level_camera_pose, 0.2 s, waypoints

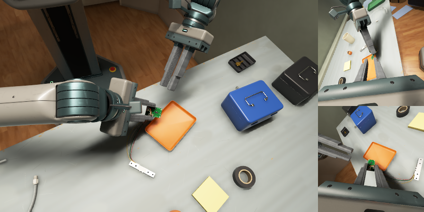R 19 540 270, 53 78 34, -18 49 -85, 29. L 72 489 334, -33 65 -69, -60 42 68, 22. Camera 621, 8 88 47, 100 -9 0
R505635317553578534482549415029 L518622334467565431440542568022

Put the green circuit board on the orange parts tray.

R510636318559579514476533409000 L522618335486575436439545566022
